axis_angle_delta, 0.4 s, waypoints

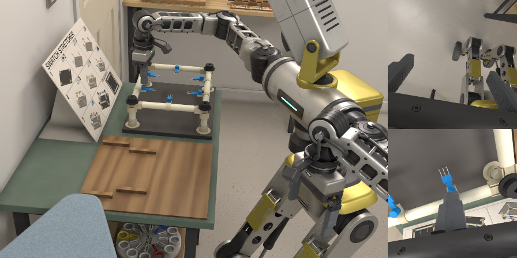R 318 -545 141, 0 0 -100, 57 82 0, 0. L 239 296 224, 0 0 -100, 0 -100 0, 110. Base. Camera 814 922 920, -36 -77 -53, -92 40 5

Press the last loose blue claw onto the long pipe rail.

right position: -3.0 3.6 6.6; rotation: -0.34 -0.37 0.86 0.4; gripper: 6.7
left position: 0.0 0.0 -0.1
base: 0.0 0.0 0.0
